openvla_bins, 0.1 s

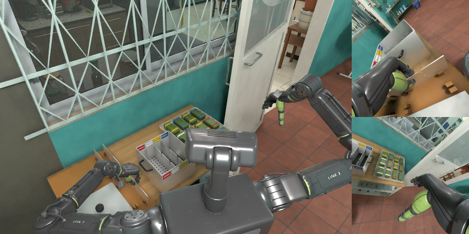R 401 -10 1034, 1 78 62, -28 -60 75, 96, tips 15 -12 123, 21 106 124, 4 106 125, -13 107 122, -28 104 102. L -200 319 1220, 7 74 67, -77 46 -44, 0, tips 15 -39 124, 24 -53 126, 6 -53 124, -10 -41 58, -21 -40 52. Base. Camera 1089, -1 -78 -62

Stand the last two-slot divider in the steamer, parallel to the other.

128 128 128 128 128 128 255 128 128 128 128 128 128 128 128 128 128 128 128 128 128 128 128 119 121 128 128 128 0 128 128 128 128 128 128 128 128 128 128 128 128 128 128 128 128 128 128
